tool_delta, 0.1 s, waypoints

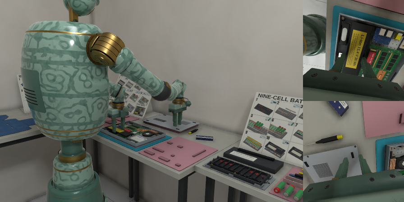R 152 451 1396, 1 100 -1, -67 0 -75, 32. L -178 468 1343, -1 100 1, 72 0 70, 47. Base. Camera 506, 0 22 97, 100 -1 0

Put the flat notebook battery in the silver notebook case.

R500500500 L500500504500500500490 B500500500
